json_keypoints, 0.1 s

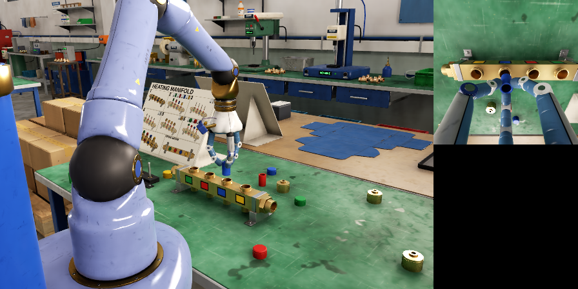R 540 5 135, 0 0 -100, 76 65 0, 18, tips 0 -16 146, 15 9 146, -15 9 146. Base. Camera -389 -415 506, 86 41 -30, 43 -90 -3
{"arm": {"points": [540.6, 4.8, 255.3, 526.2, -7.2, 135.3, 554.7, 17.4, 135.3], "thumb": [0.0, -15.6, 146.1], "index": [15.2, 8.9, 145.9], "middle": [-14.6, 9.3, 146.0]}, "base": [0.0, 0.0, 0.000]}

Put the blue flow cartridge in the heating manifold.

{"arm": {"points": [540.8, 4.8, 254.0, 531.7, -2.4, 134.0, 549.4, 12.8, 134.1], "thumb": [0.0, -3.2, 139.7], "index": [-0.1, 0.3, 137.3], "middle": [1.8, 0.8, 137.1]}}
